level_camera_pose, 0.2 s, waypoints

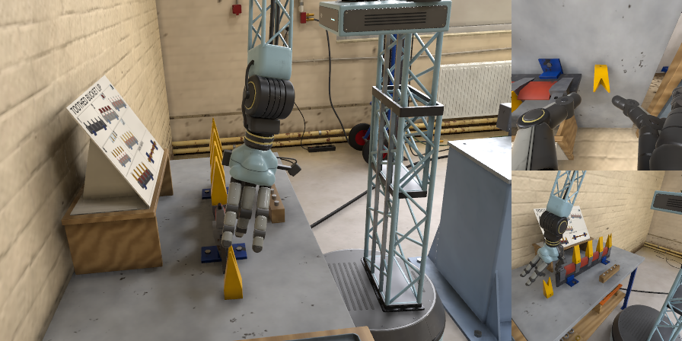R -55 472 887, -25 97 -1, 4 0 -100, 54, tips 0 -40 175, 30 124 157, 0 38 178, -30 122 159. Camera 660, -2 37 93, 100 4 0
R486618472475597499504500400054t500500500i500500500m500500500r500500500

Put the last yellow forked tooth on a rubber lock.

R486619469474597498507500400055r500504497
